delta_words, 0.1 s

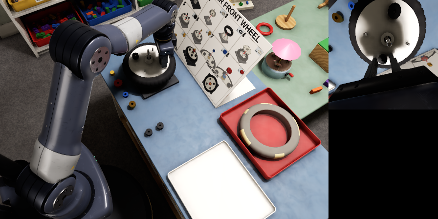R -3 741 610, -1 100 0, -25 0 97, 34. Base. Camera 843, 0 88 47, 100 0 0

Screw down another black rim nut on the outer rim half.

R left 1 ccw 30 B500500500
